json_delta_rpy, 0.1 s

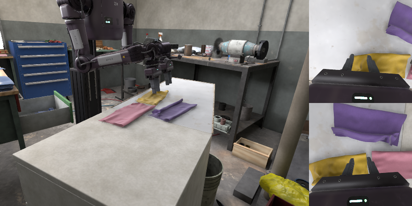R 479 -72 878, 21 0 -98, 8 -100 1, 39. L 463 126 879, 21 0 -98, 8 -100 2, 40. Base. Camera 923 -944 1160, -43 84 -34, 88 47 4

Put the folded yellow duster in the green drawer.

{"right": {"position": {"x": -0.7, "y": 1.1, "z": -1.8}}, "left": {"position": {"x": -2.1, "y": 1.4, "z": -1.0}}}
